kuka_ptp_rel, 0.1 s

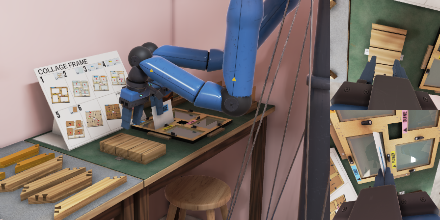R joints -32 29 68 5 -106 121, 490 65 72, -17 -1 -99, -98 -4 17, 5. L joints 15 -4 120 3 -105 -15, 425 298 106, 20 0 -98, -1 -100 0, 44. Torso joints 720. Base. Camera -549 1426 614, 57 -77 -30, -81 -59 -1

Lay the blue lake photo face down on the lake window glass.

R: PTP_REL {A1 -0.04, A2 -0.27, A3 0.47, A4 0.01, A5 -0.20, A6 0.06}
R: GRIP(44.4)
